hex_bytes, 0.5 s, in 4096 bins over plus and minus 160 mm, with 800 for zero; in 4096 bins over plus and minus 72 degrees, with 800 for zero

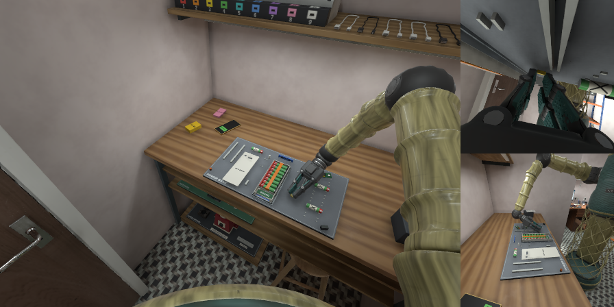R 272 752 552, -69 47 -55, 62 0 -78, 15. Base. Camera 797, 0 69 72, 100 0 0

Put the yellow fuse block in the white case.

79A806858802A487F8E9D800800800
